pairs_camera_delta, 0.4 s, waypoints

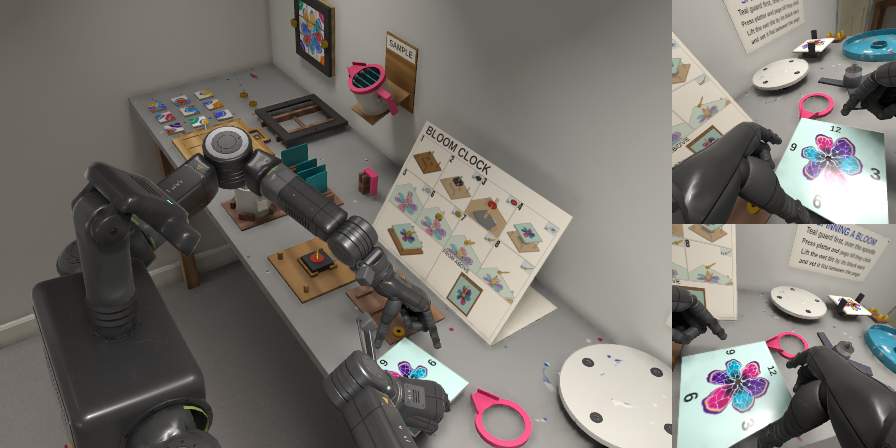R 132 310 1069, 0 50 87, 100 0 -1, 68, tips 15 -10 124, 15 103 125, 6 44 75, -10 40 66, -21 39 60. L 134 221 1180, 0 95 31, -100 -1 1, 67, tips 15 9 124, 15 -103 125, 6 -43 74, -10 -40 66, -21 -39 59. Base. Camera 979, 0 -78 -63

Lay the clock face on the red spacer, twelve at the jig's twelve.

R: position x=+1 y=+25 z=+24 rotation rx=-0.1 ry=+0.0 rz=+0.0 grip=-1 thumb thumb_x=+0 thumb_y=+0 thumb_z=+0 index index_x=+0 index_y=+0 index_z=+0 middle middle_x=+0 middle_y=-1 middle_z=+0 ring ring_x=+0 ring_y=+0 ring_z=+0 little little_x=+0 little_y=+0 little_z=+0 | L: position x=+1 y=+26 z=+23 rotation rx=+0.0 ry=+0.0 rz=-0.2 grip=-1 thumb thumb_x=+0 thumb_y=+0 thumb_z=+0 index index_x=+0 index_y=+0 index_z=+0 middle middle_x=+0 middle_y=+0 middle_z=-1 ring ring_x=+0 ring_y=+0 ring_z=+0 little little_x=+0 little_y=+0 little_z=+0 | base forward=+0 left=+0 turn_left=+0.0
